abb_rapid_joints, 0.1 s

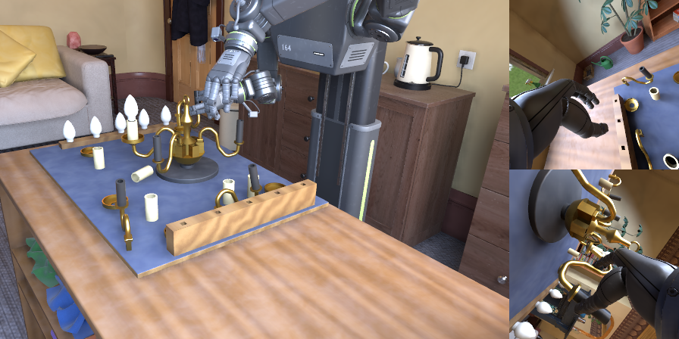R joints -24 15 -39 138 -71 -75 -14, 343 -201 154, 38 -86 -32, 91 40 1, 70, tips 13 -2 105, 19 81 107, 6 81 106, -8 36 47, -19 35 43. L joints 124 33 -130 112 70 -65 103, 541 153 267, -1 0 -100, -94 -34 0, 36, tips 13 -15 105, 20 -64 106, 5 -64 105, -8 -34 56, -18 -33 50. Torso joints 754. Base. Camera 1094 820 521, -64 -65 -40, -73 69 4
T_ROB_R: MoveAbsJ [-23.8,15.3,-38.5,138.2,-71.4,-74.6,-14.2], vmax, fine, tool0;
T_ROB_R: g_MoveTo 69.9;
T_ROB_R: Set_thumb [13.3,-1.7,105.0];
T_ROB_R: Set_index [18.8,80.5,106.8];
T_ROB_R: Set_middle [5.6,81.1,105.6];
T_ROB_R: Set_ring [-8.3,36.1,47.0];
T_ROB_R: Set_little [-18.6,35.4,42.7];
T_ROB_L: MoveAbsJ [123.7,32.7,-129.9,112.1,69.9,-65.3,102.7], vmax, fine, tool0;
T_ROB_L: g_MoveTo 36.2;
T_ROB_L: Set_thumb [12.8,-14.8,104.7];
T_ROB_L: Set_index [19.5,-63.6,105.7];
T_ROB_L: Set_middle [5.2,-63.5,105.1];
T_ROB_L: Set_ring [-8.4,-33.7,55.5];
T_ROB_L: Set_little [-18.1,-32.8,50.2];
Set_torso [753.9];
Set_base [0.0,0.0,0.0];

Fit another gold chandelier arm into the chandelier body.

T_ROB_R: MoveAbsJ [-26.7,8.7,-43.6,133.7,-81.7,-72.9,-19.9], vmax, fine, tool0;
T_ROB_R: g_MoveTo 55.3;
T_ROB_R: Set_thumb [13.5,21.8,105.9];
T_ROB_R: Set_index [17.8,74.4,107.9];
T_ROB_R: Set_middle [5.6,68.8,105.0];
T_ROB_R: Set_ring [-8.3,36.2,46.7];
T_ROB_R: Set_little [-18.3,35.5,42.8];
T_ROB_L: MoveAbsJ [123.7,32.6,-129.8,111.9,70.0,-65.3,102.7], vmax, fine, tool0;
T_ROB_L: g_MoveTo 36.5;
T_ROB_L: Set_thumb [13.0,-14.5,104.7];
T_ROB_L: Set_index [19.5,-63.8,105.7];
T_ROB_L: Set_middle [5.2,-63.7,105.2];
T_ROB_L: Set_ring [-8.5,-33.6,56.0];
T_ROB_L: Set_little [-18.0,-32.8,50.7];
